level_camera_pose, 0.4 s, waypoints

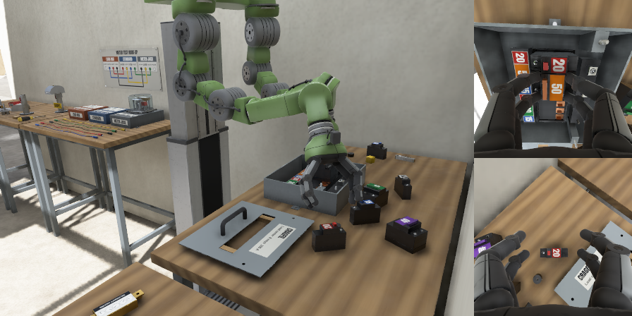R 208 349 712, 8 82 -56, -99 0 -13, 85, tips 19 -50 146, 18 51 146, -18 50 147, -18 -50 147. L 277 399 1104, 1 100 0, 82 -1 -57, 33, tips 18 24 145, 18 -24 146, -18 -25 146, -18 24 145. Base. Camera 485, -1 32 95, 100 4 0
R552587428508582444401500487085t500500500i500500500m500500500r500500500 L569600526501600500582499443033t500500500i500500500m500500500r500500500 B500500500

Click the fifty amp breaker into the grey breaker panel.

R552587428508582443401500487086t500500501i500500501 L569603526501600500582499443018t500467484i500548472m500548472r500454473
